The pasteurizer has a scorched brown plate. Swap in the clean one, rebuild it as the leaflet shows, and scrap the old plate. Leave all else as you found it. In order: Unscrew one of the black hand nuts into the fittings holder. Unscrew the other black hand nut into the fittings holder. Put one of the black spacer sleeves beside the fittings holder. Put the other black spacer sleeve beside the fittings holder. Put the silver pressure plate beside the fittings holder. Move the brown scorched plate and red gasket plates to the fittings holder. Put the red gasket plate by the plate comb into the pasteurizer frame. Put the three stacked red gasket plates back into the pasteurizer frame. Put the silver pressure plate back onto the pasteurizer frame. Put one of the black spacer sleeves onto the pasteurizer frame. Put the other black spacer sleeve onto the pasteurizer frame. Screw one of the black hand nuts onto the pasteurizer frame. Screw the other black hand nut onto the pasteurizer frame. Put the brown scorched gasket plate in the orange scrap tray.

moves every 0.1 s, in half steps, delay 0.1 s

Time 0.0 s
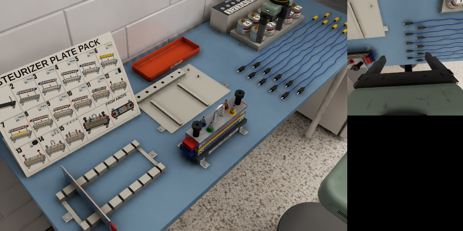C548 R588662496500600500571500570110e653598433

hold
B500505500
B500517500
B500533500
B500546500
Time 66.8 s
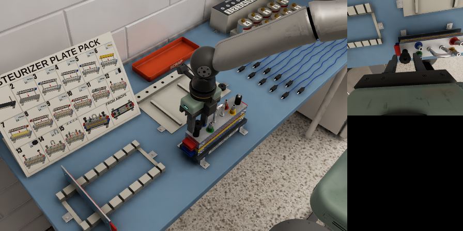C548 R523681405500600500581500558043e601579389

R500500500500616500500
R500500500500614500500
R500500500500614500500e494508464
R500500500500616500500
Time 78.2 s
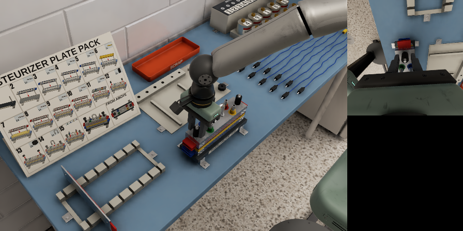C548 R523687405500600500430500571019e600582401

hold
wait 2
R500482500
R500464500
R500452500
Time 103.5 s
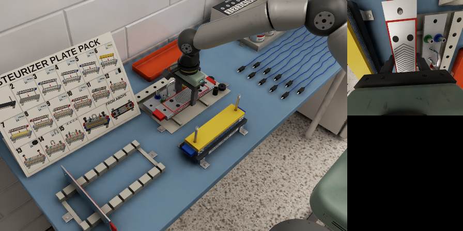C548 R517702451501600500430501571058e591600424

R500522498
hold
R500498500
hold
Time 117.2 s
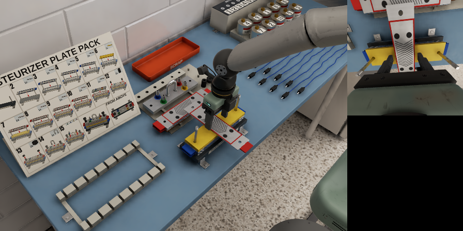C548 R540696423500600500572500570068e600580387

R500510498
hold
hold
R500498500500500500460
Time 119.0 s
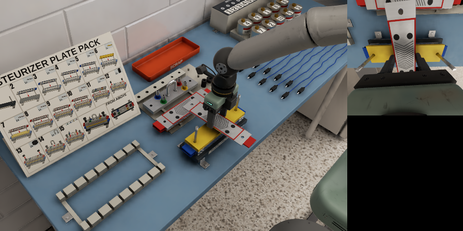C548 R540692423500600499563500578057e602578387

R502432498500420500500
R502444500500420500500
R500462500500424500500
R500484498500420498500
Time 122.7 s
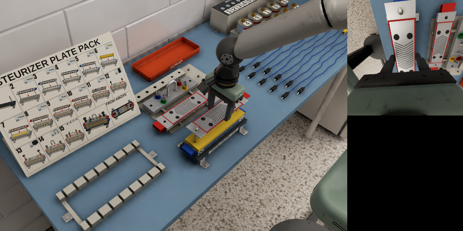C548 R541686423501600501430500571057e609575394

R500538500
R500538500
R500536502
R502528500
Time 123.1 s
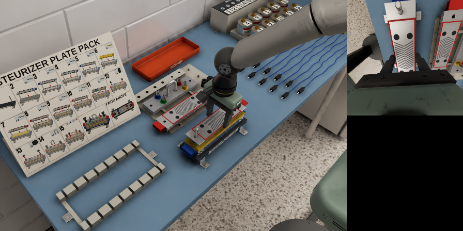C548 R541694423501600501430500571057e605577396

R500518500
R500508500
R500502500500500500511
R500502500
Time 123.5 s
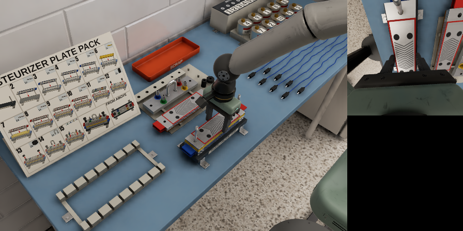C548 R541698423501600501430500571057e602579397

hold
hold
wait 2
R500478500
R498454504
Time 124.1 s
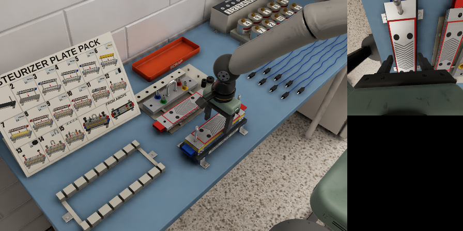C548 R541699423501600501430500571068e602579397

R487428517
R470414534
R447432561
R426468584e450540533
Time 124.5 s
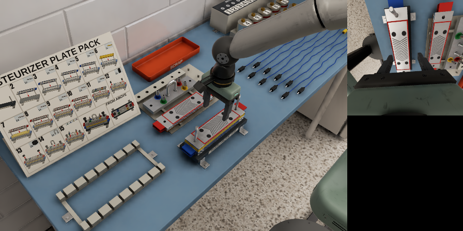C548 R538684427501600501430500571068e607576397

R417508595e428564544
R423538588500500502500e427574552
R445570565e438570545
R470592536e452560533
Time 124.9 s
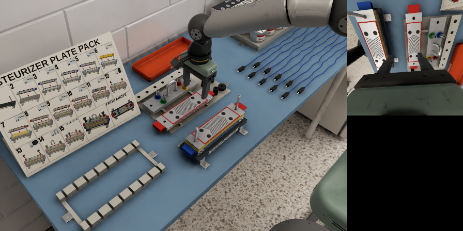C548 R521683446501600500430500571068e594588406

R487580513e469542518
R496554502e482524509
R502526500e490510503
R502510500500500500500
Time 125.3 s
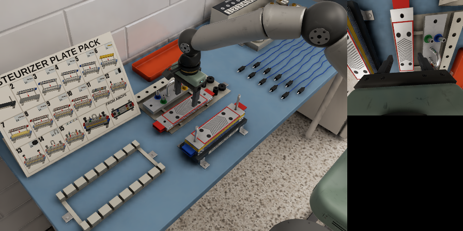C548 R517699451500600500430500571068e586598411

hold
hold
hold
R498514500
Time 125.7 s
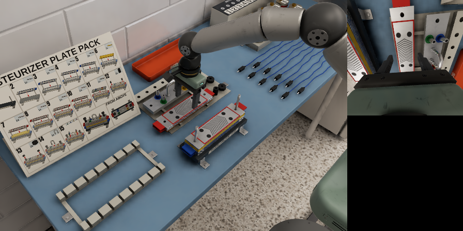C548 R517701451500600500430500571068e586598411

R498530500
R498538500498502500500
R500540500
R500532500
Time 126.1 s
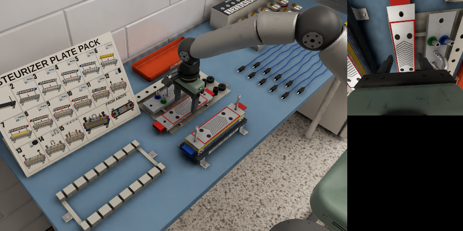C548 R517707451500600500430500572068e584601412

R500522500
hold
hold
R500500500500500502460
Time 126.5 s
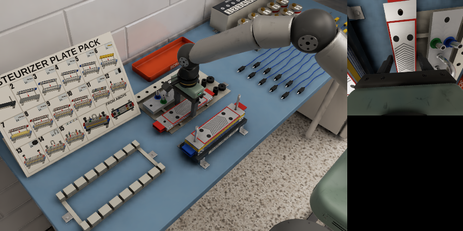C548 R517711451500600499430501572068e583604413

R500500500500500502460
R500500500500500500460
R500500500500500500490
R500500500500500500490
R500500500500500500490
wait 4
R500484500
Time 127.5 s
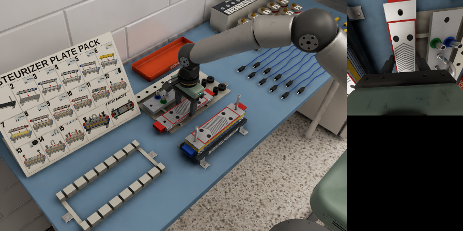C548 R517711451499600499430500572058e583603413

R500464502
R500438500
R502414500
R504390494
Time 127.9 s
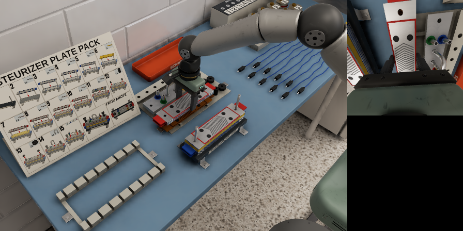C548 R517702451500600499430500572058e585600412

R513380483
R538398454
R562428427
R575462410e571430442
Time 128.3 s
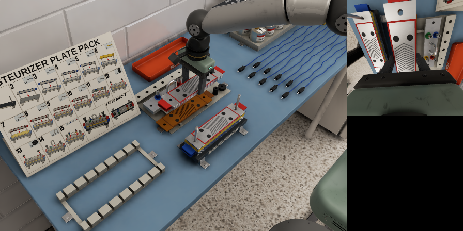C548 R523679444499600500430500572058e595587407

R577490408e567442444
R566502420
R549502441
R528508466
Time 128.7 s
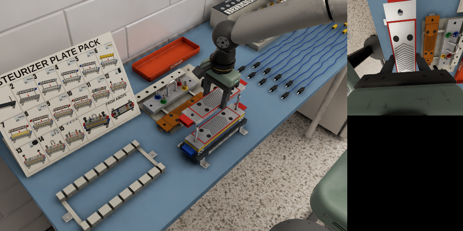C548 R538676425499600500431500572058e610574395

R511516485
R502512498
hold
R500498500
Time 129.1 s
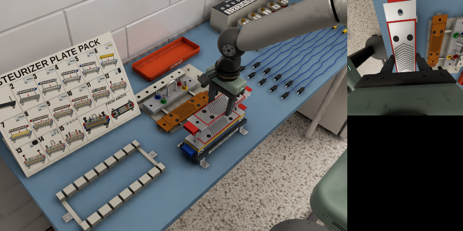C548 R540679422500600499430500572058e612573394

hold
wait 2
R500506500500498500500
R500516500
R500520500
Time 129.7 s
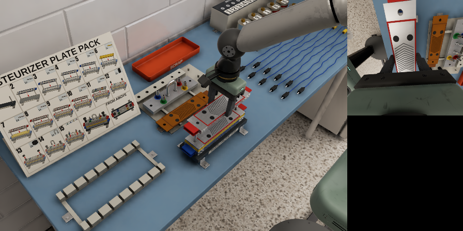C548 R540680422500600499430500571058e612573394

R500518500
R498510500500500502500
R498502498
R502500496
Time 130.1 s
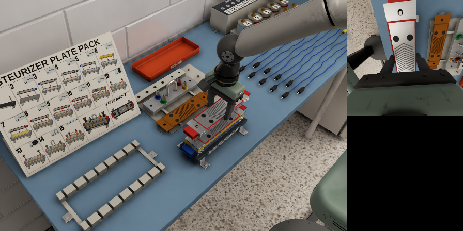C548 R540683422499600500430500571058e610574394

R504500498
R504500502
R502500506
R498500504
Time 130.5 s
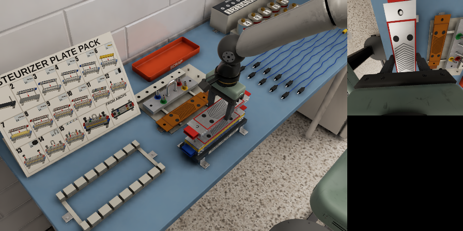C548 R541683422499600499430500571058e611574394

R496500502
R498500500
R500502498
hold
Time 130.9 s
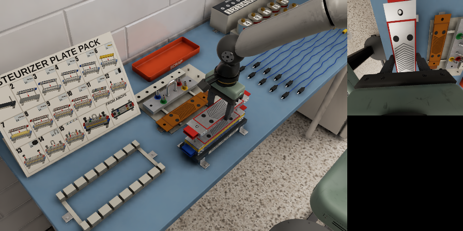C548 R540684422499600499430500571058e610574395

hold
hold
R500508500
R500516500
R500512500
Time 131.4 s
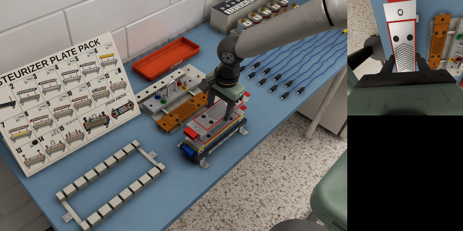C548 R540685422499600500430499571058e610574395

hold
hold
R500496498496500504500
R500492498492500506500
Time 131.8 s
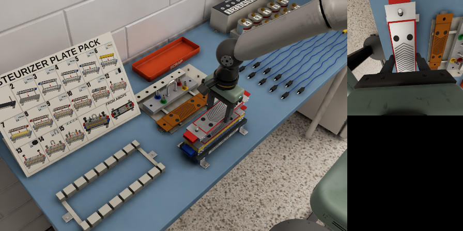C548 R541686422500600500430500571058e609575395

R498492498
R496496496498500502500
R500498496
R504498498
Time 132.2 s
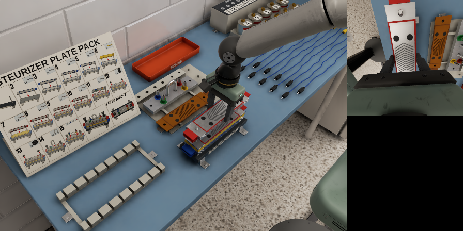C548 R540686422497600497430500571058e610574396

R504498500
R502498504
R498498504
R494498502
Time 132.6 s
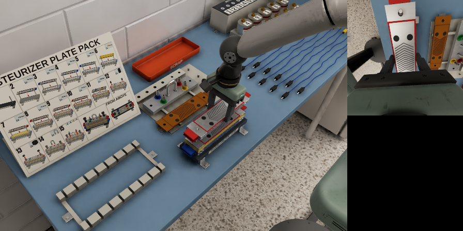C548 R541686422496600496430500571058e611574396

R496500500
R500502498
hold
hold
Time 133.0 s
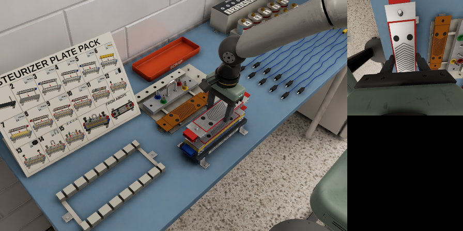C548 R540686422496600496430500571058e610574396

hold
R500496500498500502500
R500494498496500504500
R502496498496500504500
R504498496
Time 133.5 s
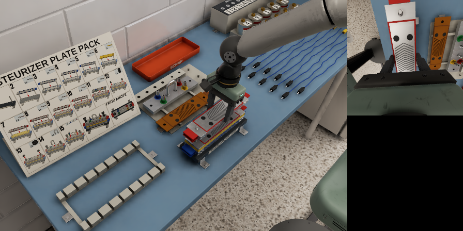C548 R540686422494600495430500571058e611574397

R504498502
R502498504
R498498504
R494498502
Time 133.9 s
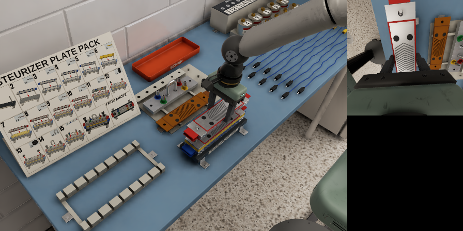C548 R541686422494600494430500571058e612574397

R494498498
R496498494
R502498494
R504496496
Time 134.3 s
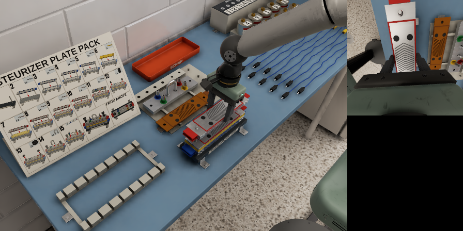C548 R540686422494600494430500571058e611574397

R504496502
R502498504
R498498504
R494498502
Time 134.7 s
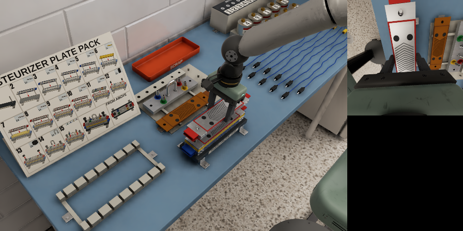C548 R541686422494600494430500571058e612574397

R494498498
R496498494
R500500496
R500502498
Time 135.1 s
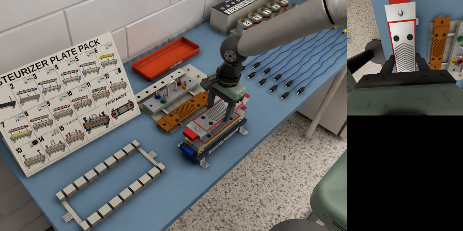C548 R540686422494600494430500571058e611574397

R500502500
hold
hold
hold
R500512500
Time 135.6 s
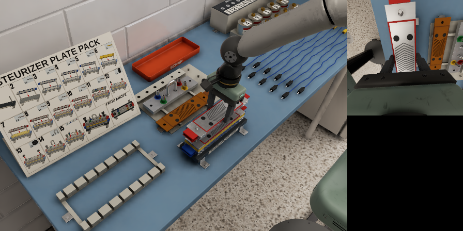C548 R540686422494600494430500571058e611574397

R500528500
R500538500
R500536500
R500528500
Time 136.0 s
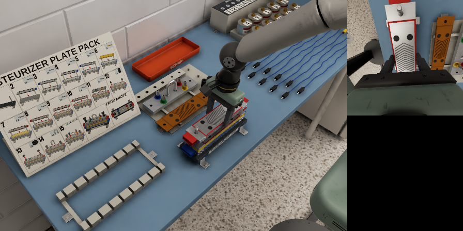C548 R540692422494600494430500571058e608576398

R500520500
R502510500
R502504500500500500510
hold
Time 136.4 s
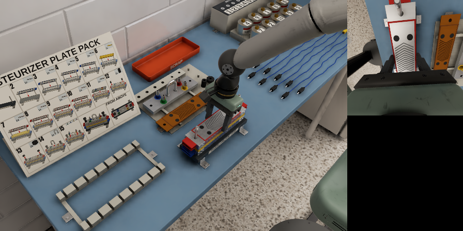C548 R540697422494600494430500571058e606577400

R500502500
hold
hold
hold
R500478500
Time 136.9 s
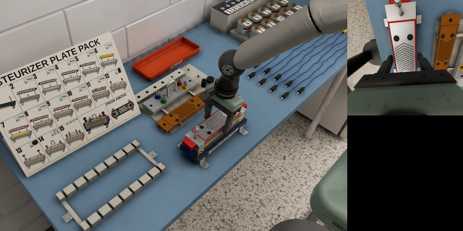C548 R540697422494600494430500571068e606578400

R498454502
R487430519e521486489
R468418542502500498500
R446440569
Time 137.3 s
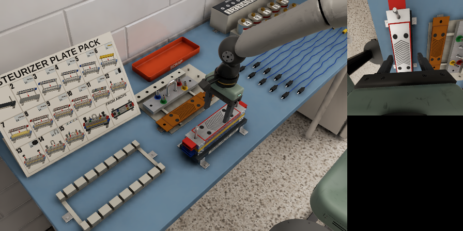C548 R538685425494600495430499571068e609575398

R429472594502500496500
R420494606504500496500
R418500607504500496500
R420502606504500498500
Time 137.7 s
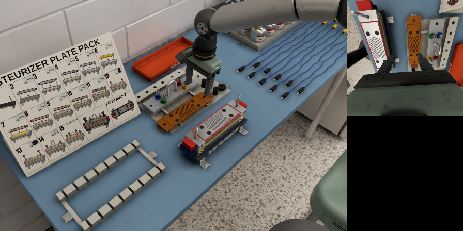C548 R523679446497600497430500571068e599584406

R422508604506500498500
R435532588
R448558567502500500500
R470560538502500500500
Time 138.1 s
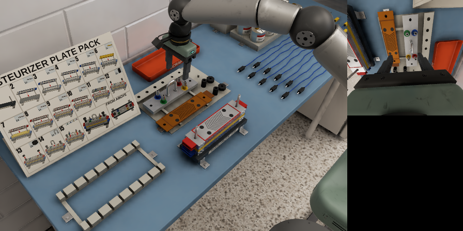C548 R507684467499600499430500571068e584605419

R489546513
R498524500
hold
hold
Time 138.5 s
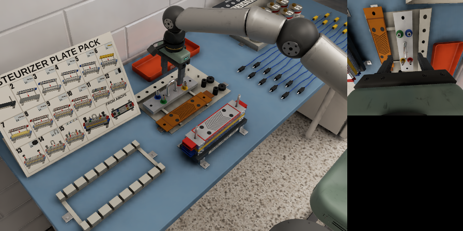C548 R505692470500600500430500571068e580615423

hold
hold
R498518502
R498538502
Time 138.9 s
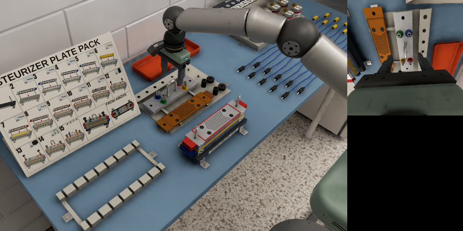C548 R505692470499600500430500571068e580615423

R498554502500502498500
R500560500
R500562500e488524497
R500554500
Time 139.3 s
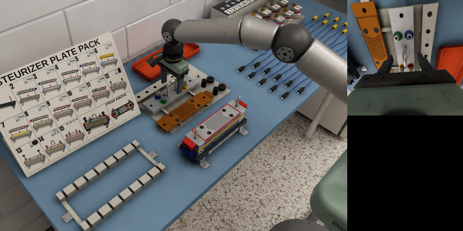C548 R505705471500600500430500572068e578620424

R500540500
R500526502
R500514500
hold
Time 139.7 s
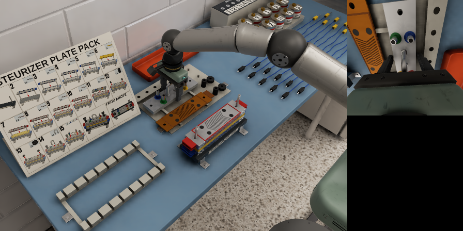C548 R505713471500600500430500572068e576624424

hold
R500498500500500500460
R500498500500500500460
R500500500500500500460
R500500500500500500490
